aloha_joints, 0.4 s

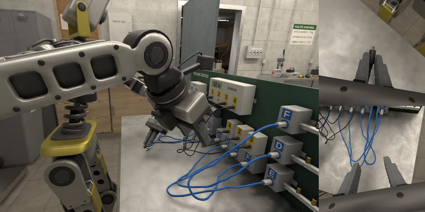R joints 112 114 -100 129 -84 67 -10, 341 -395 284, 54 25 -81, 42 -91 0, 45. L joints 54 22 -84 89 -81 77 -88, 287 -14 55, -56 -36 -74, -54 84 0, 11. Torso joints 476. Base. Camera 197 -696 445, 20 94 -29, 98 -21 1
[0.934, 0.390, -1.459, 1.557, -1.418, 1.342, -1.533, 0.10, 1.947, 1.998, -1.746, 2.251, -1.475, 1.174, -0.174, 0.41, 0.476, 0.000, 0.000, 0.000]

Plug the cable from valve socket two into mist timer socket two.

[0.954, 0.534, -1.371, 1.760, -1.466, 1.162, -1.122, 0.00, 1.947, 1.998, -1.746, 2.251, -1.474, 1.174, -0.174, 0.41, 0.476, 0.000, 0.000, 0.000]
